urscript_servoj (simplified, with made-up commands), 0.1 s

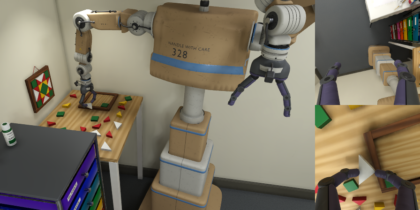R joints -4 92 -87 87 1 5 -82, 19 -626 47, 0 0 -100, -99 14 0, 32, tips 0 -25 130, 0 24 131. L joints 137 22 -122 85 -84 44 -127, 409 257 480, 0 0 -100, 0 -100 0, 126, tips 0 75 146, 0 -74 147. Torso joints 655. Base. Camera 1058 190 840, -80 -29 -53, -36 93 3
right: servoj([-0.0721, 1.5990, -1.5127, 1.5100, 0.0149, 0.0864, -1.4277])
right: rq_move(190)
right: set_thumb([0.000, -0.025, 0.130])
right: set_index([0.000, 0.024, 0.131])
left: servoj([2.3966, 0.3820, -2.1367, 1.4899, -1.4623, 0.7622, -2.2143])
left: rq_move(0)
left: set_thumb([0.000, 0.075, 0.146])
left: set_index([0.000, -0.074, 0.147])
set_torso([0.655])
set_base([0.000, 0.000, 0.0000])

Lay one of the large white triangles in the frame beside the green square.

right: servoj([-0.1789, 1.5617, -1.6106, 1.4753, 0.2194, 0.0819, -1.6907])
right: rq_move(219)
right: set_thumb([0.000, -0.020, 0.128])
right: set_index([0.000, 0.014, 0.128])
left: servoj([2.3958, 0.3812, -2.1378, 1.4882, -1.4619, 0.7621, -2.2155])
set_base([0.000, 0.000, -0.0003])
